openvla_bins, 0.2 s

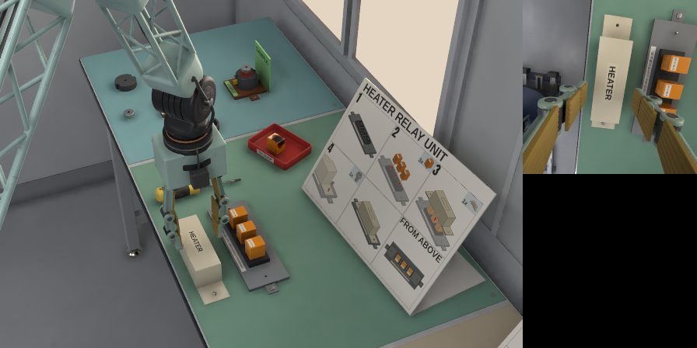R -130 114 1532, 1 74 67, 92 -27 29, 74. Base. Camera 1206, 0 -75 -67

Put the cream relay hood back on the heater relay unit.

128 128 128 128 128 128 112 128 128 128
